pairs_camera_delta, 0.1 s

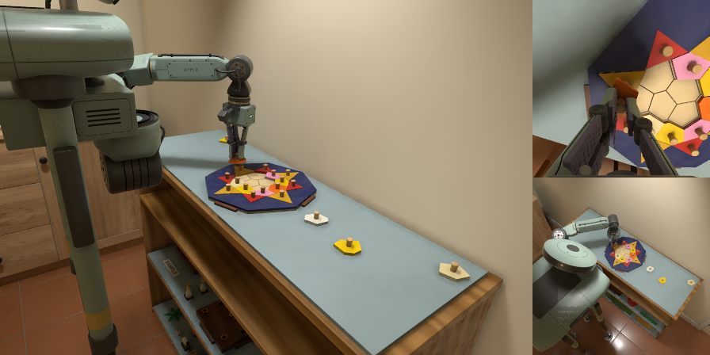R -86 -77 1073, -6 91 41, 84 27 -47, 11. Base. Camera 457, 5 -91 -41

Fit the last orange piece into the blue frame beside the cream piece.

position x=+14 y=+14 z=-23 rotation rx=-0.4 ry=-0.6 rz=-0.5 grip=-11 | base forward=+0 left=+0 turn_left=+0.0
